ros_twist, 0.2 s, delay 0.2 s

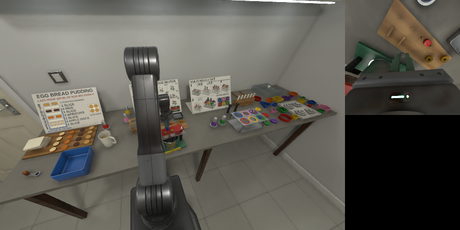R 507 -145 66, -5 -5 -100, 70 -72 0, 14. Base. Camera -86 -23 685, 74 -20 -65, -27 -96 0

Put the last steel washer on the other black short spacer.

twist: {linear: {x: -0.094, y: 0.073, z: 0.182}, angular: {x: 0.00, y: 0.00, z: 0.00}}
gripper: {position: 0.010}
cmd_vel: {linear: {x: 0.000, y: 0.000}, angular: {z: 0.00}}
